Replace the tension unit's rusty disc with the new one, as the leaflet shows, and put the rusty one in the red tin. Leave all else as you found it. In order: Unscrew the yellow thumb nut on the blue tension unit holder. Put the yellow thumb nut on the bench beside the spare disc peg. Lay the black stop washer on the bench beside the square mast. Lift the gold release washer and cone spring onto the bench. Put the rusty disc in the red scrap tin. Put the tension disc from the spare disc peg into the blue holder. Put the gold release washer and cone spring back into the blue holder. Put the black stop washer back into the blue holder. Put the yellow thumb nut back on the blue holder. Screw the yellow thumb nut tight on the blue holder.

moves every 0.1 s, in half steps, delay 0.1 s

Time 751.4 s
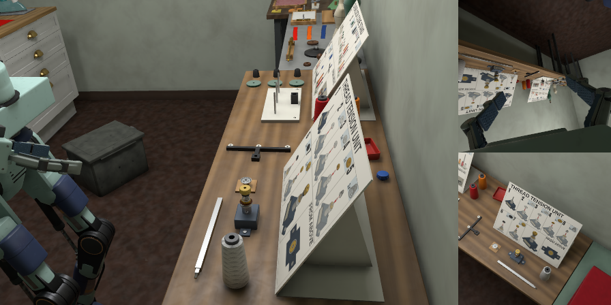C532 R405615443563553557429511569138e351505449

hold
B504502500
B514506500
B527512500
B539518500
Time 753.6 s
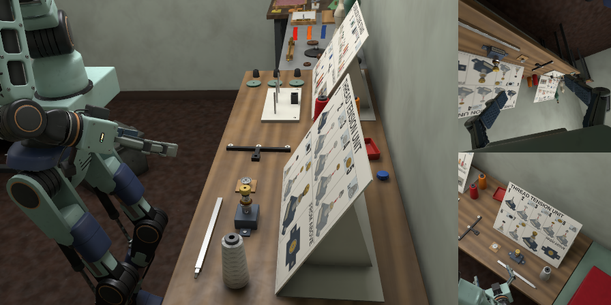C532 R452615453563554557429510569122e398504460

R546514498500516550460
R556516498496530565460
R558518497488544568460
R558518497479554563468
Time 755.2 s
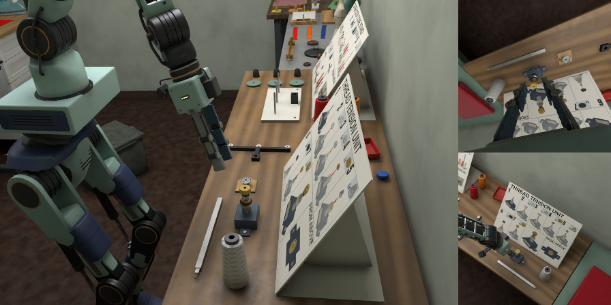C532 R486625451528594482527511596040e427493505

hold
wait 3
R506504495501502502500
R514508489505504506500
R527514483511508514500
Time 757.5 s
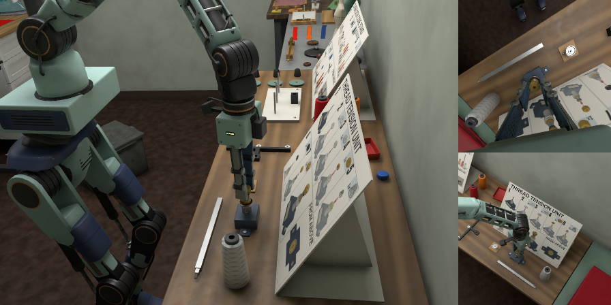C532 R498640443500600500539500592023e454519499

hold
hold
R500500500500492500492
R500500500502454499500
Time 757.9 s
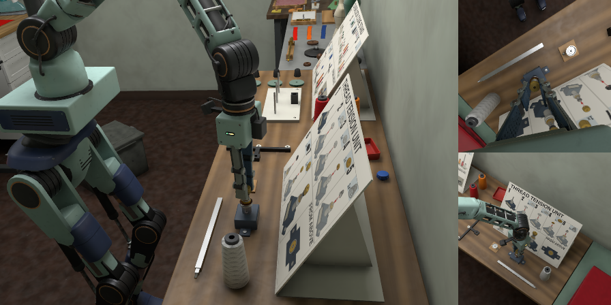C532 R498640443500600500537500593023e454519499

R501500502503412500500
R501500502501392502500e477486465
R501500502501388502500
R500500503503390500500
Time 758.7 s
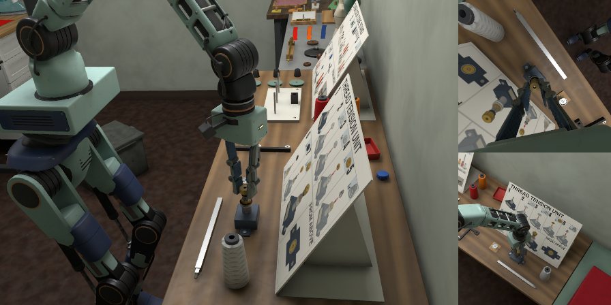C532 R498640443500600499407501538023e445514486

R500502503504390502500
R500502503503390500500
R500502503501390502500
R500502503501390502500
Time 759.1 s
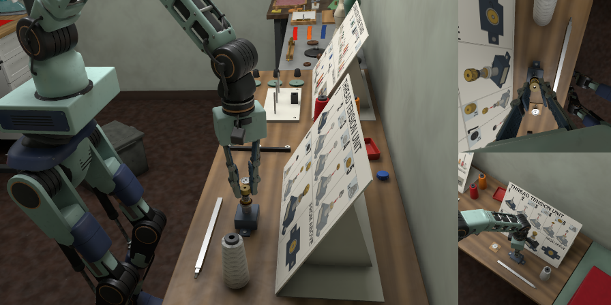C532 R498640443500600499410500457023e441514479

R500502503501390502500
R500502503501390502500
R500502503501388502500
R498502504501390502500e477510462
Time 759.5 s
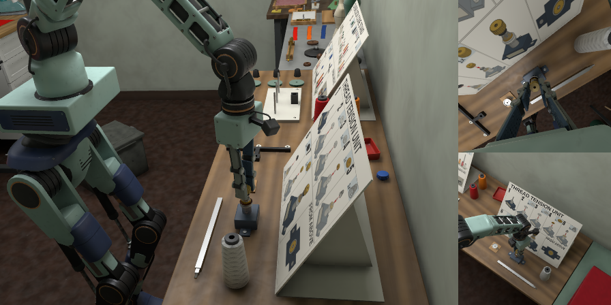C532 R498640443500600499471499404023e436515473

R498502504501390502500
R500502503503390500500
R500502503501388502500
R500502503501390502500
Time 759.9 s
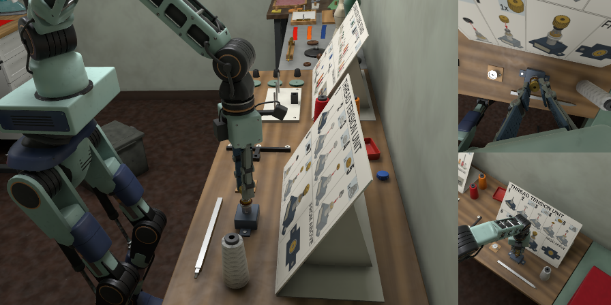C532 R498640443500600499552499414023e432517466

R500502503503390500500
R500502503503390500500
R500502503503390500500
R500502503501388502500
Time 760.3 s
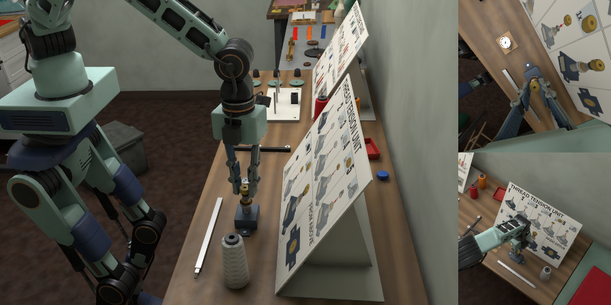C532 R498639443500600499598500480023e427520459

R501502504501390502500
R501502504503390500500
R501502504503396500500e481526467
R501502504503434500500
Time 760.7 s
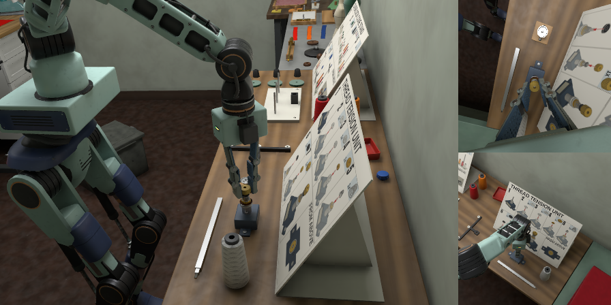C532 R498639443500600499582500558023e423524453

hold
hold
hold
R500500500500500500500
hold
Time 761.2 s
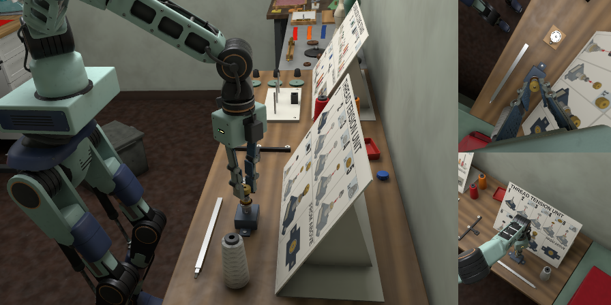C532 R498639443500600499575501566023e423525452

hold
hold
R500500500500502500511
hold
R500500500500500500500
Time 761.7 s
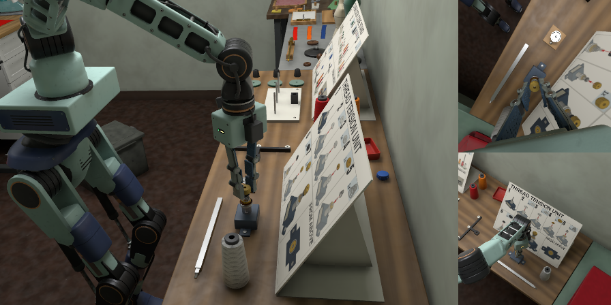C532 R498639443500600499576500565029e423525452

R500500500
hold
R498502501
R496502501502518499500
R497502500500560500500
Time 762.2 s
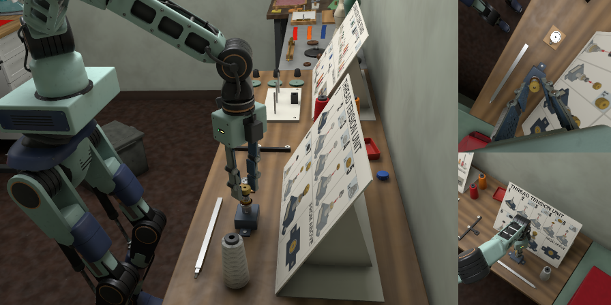C532 R497640443500600500579500562034e423524453

R499500498500596500500
R501500502500608500500
R500500500500610500500
R500500500500610500500
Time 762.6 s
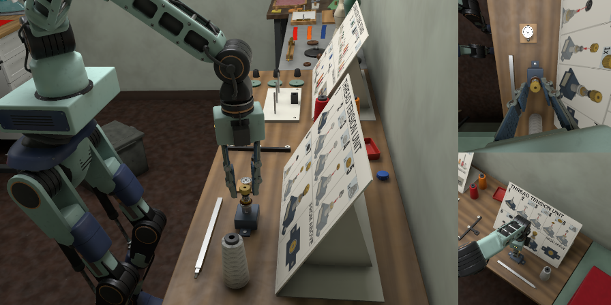C532 R497640443500600500599500490034e427520458

R500498500500610500500
R499498498498610501500e519488526
R500500500498612501500
R500500500500610500500
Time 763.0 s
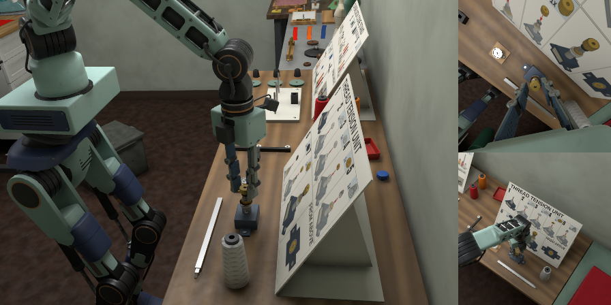C532 R497640443500600500559500419034e431517465

R500500500500610500500
R500500500500610500500
R500500500500610500500
R500498500500610500500
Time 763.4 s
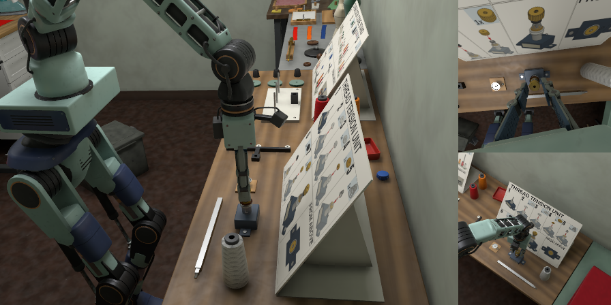C532 R497640443500600500480500402034e435515471

R500500500500610500500
R500500500498610501500
R500500500498610501500
R500500500500610500500
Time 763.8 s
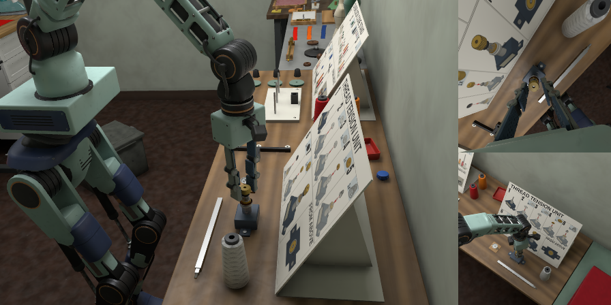C532 R497640443500600500414500449034e440514479

R499500498500608500500
R500500500500610500500e516500525
R501500502498610501500
R500500500498610501500
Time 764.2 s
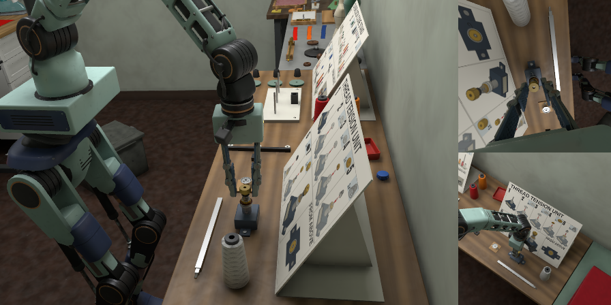C532 R497640443500600500404500529034e444514484

R500500500499610498500
R500500500499610498500
R499500498498610501500
R500500500498610501500
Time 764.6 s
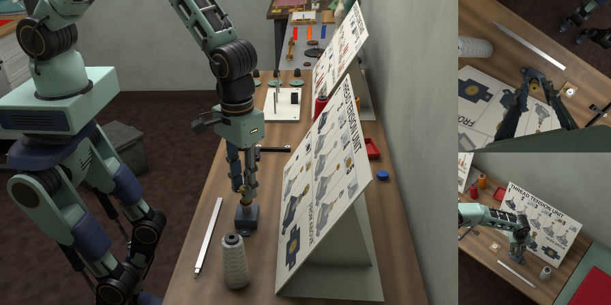C532 R497640443500600500457500590034e449516492

R500500500500610500500
R500500500499610498500
R502500499497592500500
R500500500500550500500
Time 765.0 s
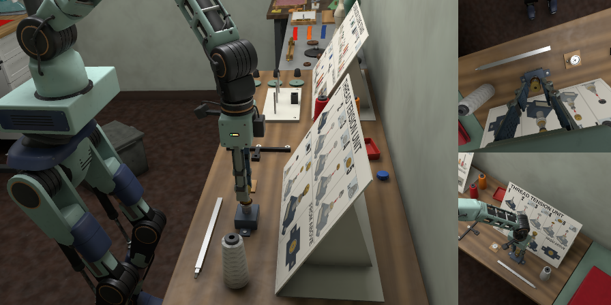C532 R497640443500600500533500594034e453518498

R500500500500516500500
R499500498
R498500501500498500483
hold
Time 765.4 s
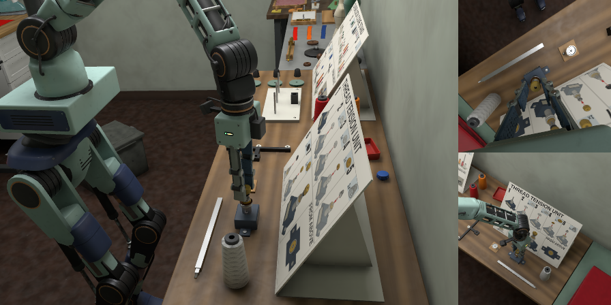C532 R497640443500600500540500592032e453518499

R500500500
hold
hold
R500500497498500501492
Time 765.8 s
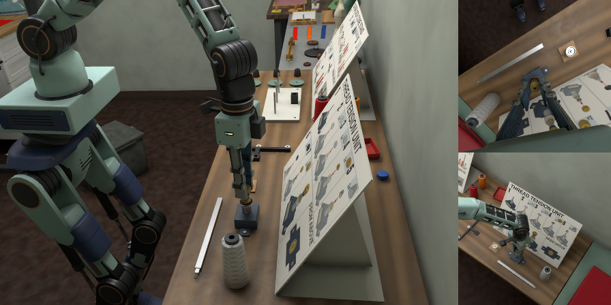C532 R497640443500600500539500592023e453518499

R500500497500482500500
R499500498500440500500e486490478
R499500498500406500500
R499500498500390500500
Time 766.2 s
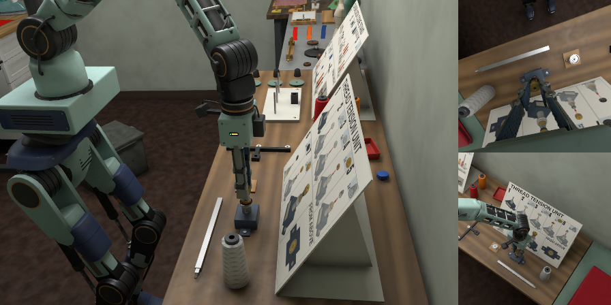C532 R497640443500600500501500600023e451517495

R499500498501388502500
R500500500501388502500
R498500501500390500500
R498502501502392499500
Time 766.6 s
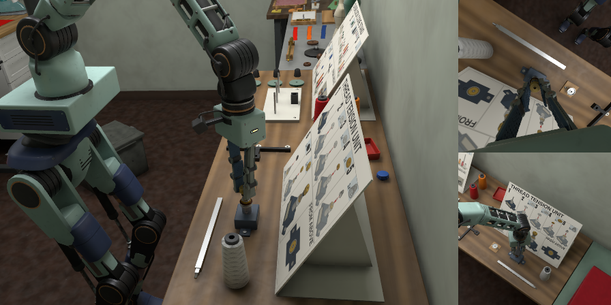C532 R498640443500600499426500567023e447515489

R498502501503390500500
R497502502501390502500
R497502502501390502500
R495502504501390502500e474500462
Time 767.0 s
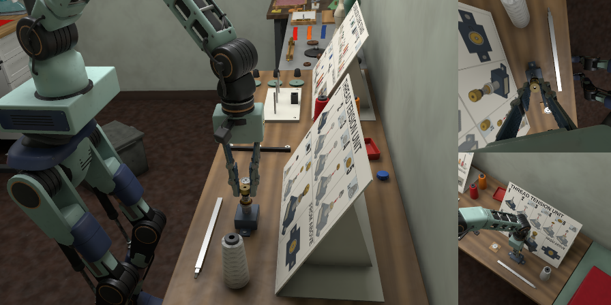C532 R498639442501600499400501491023e443514482

R495502504502388503500
R495502504502388503500
R495502504502390503500
R492502503502390503500
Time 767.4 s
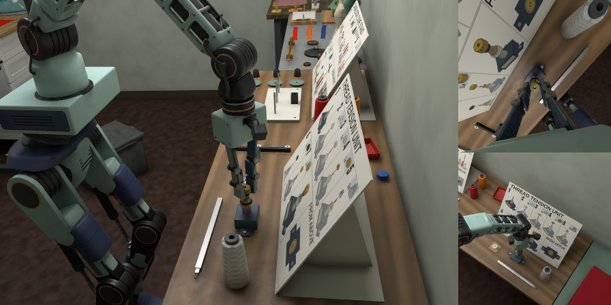C532 R498639443501600499440500420023e438514475

R492502503502390503500
R492502503501390502500
R491502502501390502500
R493502500501390502500
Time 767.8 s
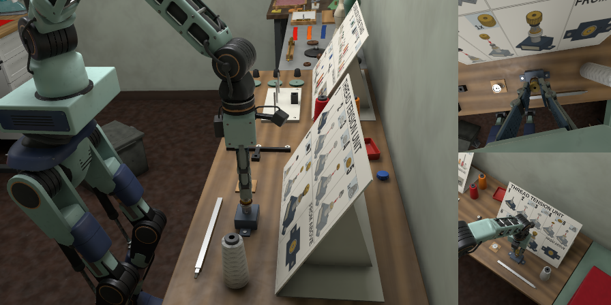C532 R498639443501600500518499402023e433515469

R493502500501390502500
R493502500500390503500
R493502500500388503500
R494502499501390502500
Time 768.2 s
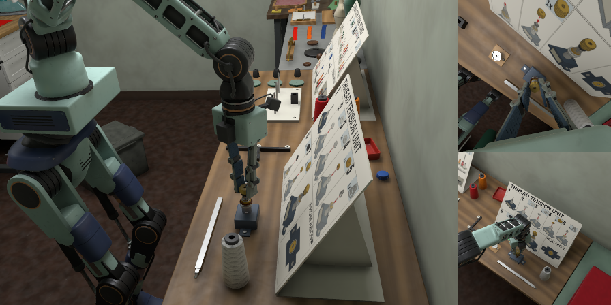C532 R498639443500600500585499448023e429518462

R494502499501390502500e477522462
R496502498501390502500
R496502498501390502500
R496502498501390502500
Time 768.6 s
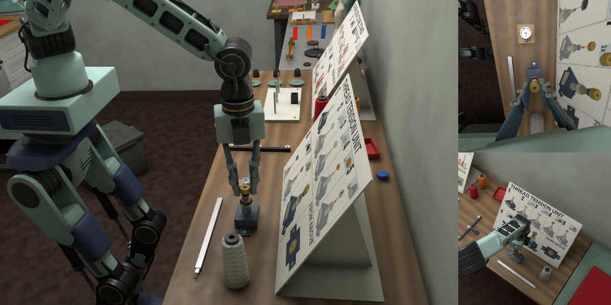C532 R498639443500600500596500528023e425522455

R496502498500408500500
R499502498500450500500
hold
hold
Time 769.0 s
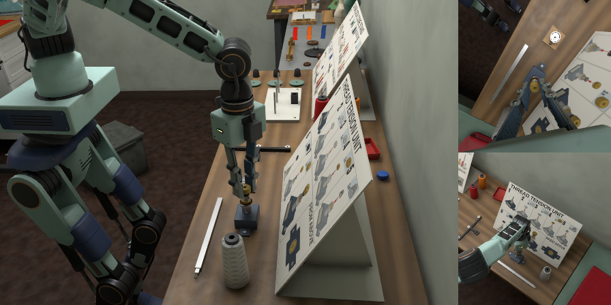C532 R497639443500600500576500566023e423524453

R499502498501500502511
hold
hold
hold
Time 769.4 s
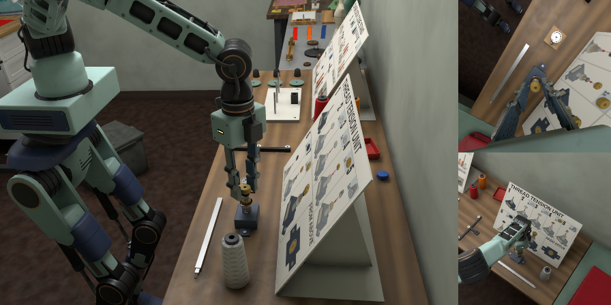C532 R497639443500600500575500566034e423525452

R501500502500504500500
R501500502500538500500
R500500500500582500500
R500500500499604498500
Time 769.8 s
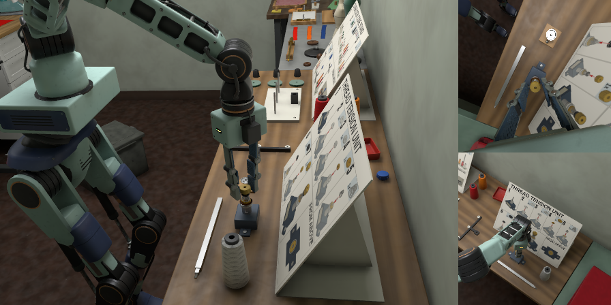C532 R497640443500600501591500541034e424523454

R500500500498610501500
R498500501498610501500e518484524
R500500500500612500500
R500500500500612500500
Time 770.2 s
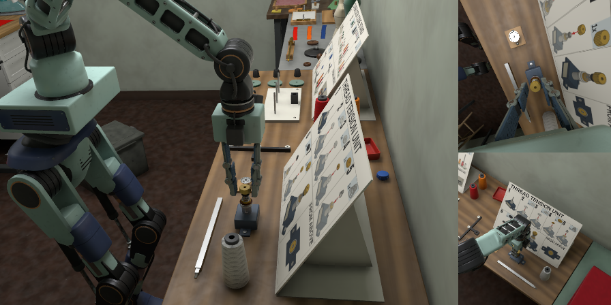C532 R497640443500600500592500460034e428519460

R500498500500610500500
R500498500500610500500
R499500498498610501500
R502500499498610501500
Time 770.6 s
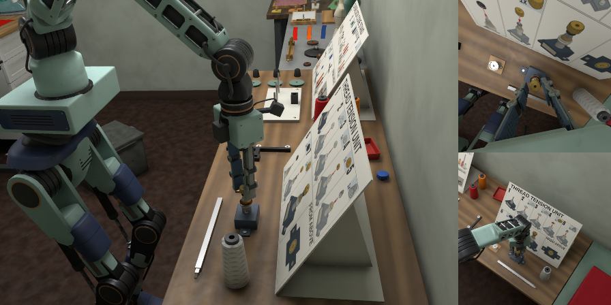C532 R497639443500600500532500405034e432516467

R501500502500610500500
R500500500500610500500
R499500498500610500500
R500500500500610500500
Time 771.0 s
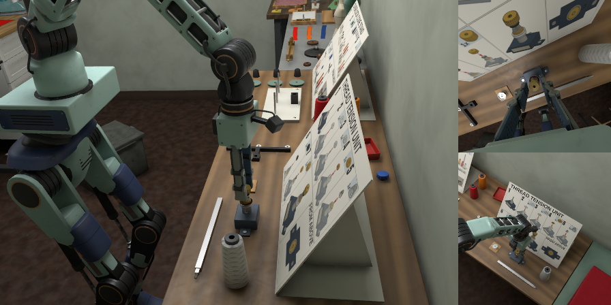C532 R497640443500600500451500413034e437514474

R498500501498610501500
R500500500498612501500
R500500500500612500500e516500525
R499500498500610500500
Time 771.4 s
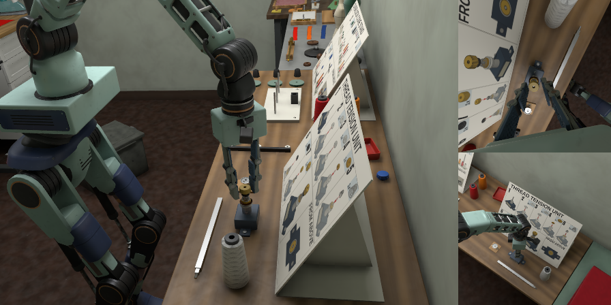C532 R497640443500600500402500478034e441514480

R499500498500608500500
R501500502498608501500
R500500500498610501500
R500500500499612498500
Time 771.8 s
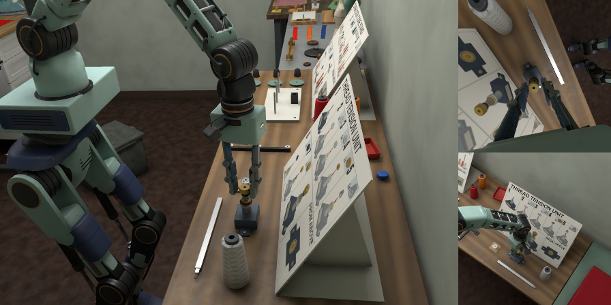C532 R497640443500600500418499557034e446515487

R500500500499612498500
R500500500498608501500
R500500500498610501500
R500500500500610500500e516510525
